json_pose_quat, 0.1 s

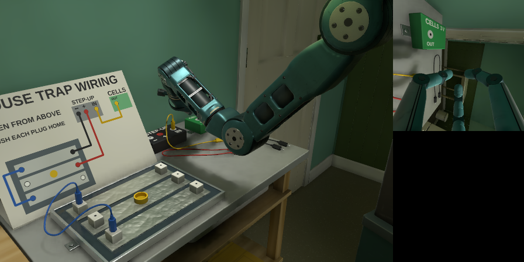R 621 -29 154, 37 -87 -32, -31 -44 84, 29, tips 0 -23 152, 20 12 152, -20 12 152. Camera -305 535 510, 80 -46 -40, -50 -87 0
{"arm": {"position": [0.621, -0.029, 0.154], "rotation": [0.527, 0.813, -0.027, 0.248], "gripper": 0.029, "thumb": [0.000, -0.023, 0.152], "index": [0.020, 0.012, 0.152], "middle": [-0.020, 0.012, 0.152]}}

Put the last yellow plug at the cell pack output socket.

{"arm": {"position": [0.616, -0.034, 0.153], "rotation": [0.489, 0.826, -0.156, 0.232], "gripper": 0.030, "thumb": [0.000, -0.022, 0.152], "index": [0.021, 0.012, 0.152]}}
